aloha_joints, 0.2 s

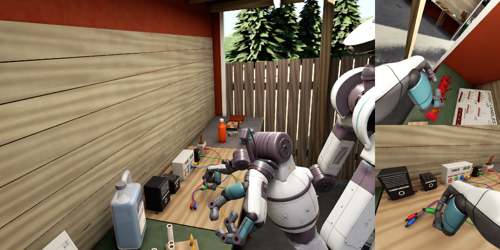R joints 19 13 -18 109 -8 -71 74, 695 -138 879, 36 36 -86, 74 -67 3, 0, tips 24 44 133, 28 65 136, 9 56 80. L joints 29 10 23 139 -34 -115 101, 485 546 1198, 79 31 -54, 54 -77 35, 10, tips 24 -37 133, 26 -80 135, 9 -54 92. Torso joints 555. Base. Camera 355 1034 1599, 33 -90 -28, -94 -32 -7
[0.511, 0.172, 0.403, 2.431, -0.585, -2.008, 1.767, 0.08, 0.024, -0.037, 0.133, 0.026, -0.080, 0.135, 0.009, -0.054, 0.092, 0.340, 0.229, -0.313, 1.901, -0.132, -1.243, 1.292, 0.00, 0.024, 0.044, 0.133, 0.028, 0.065, 0.136, 0.009, 0.056, 0.080, 0.555, 0.000, 0.000, 0.000]

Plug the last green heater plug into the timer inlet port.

[0.509, 0.172, 0.405, 2.429, -0.584, -2.006, 1.767, 0.09, 0.024, -0.036, 0.134, 0.026, -0.080, 0.135, 0.009, -0.054, 0.092, 0.342, 0.223, -0.272, 1.873, -0.222, -1.254, 1.415, 0.00, 0.024, 0.051, 0.131, 0.029, 0.060, 0.133, 0.009, 0.056, 0.079, 0.555, 0.000, 0.000, 0.000]
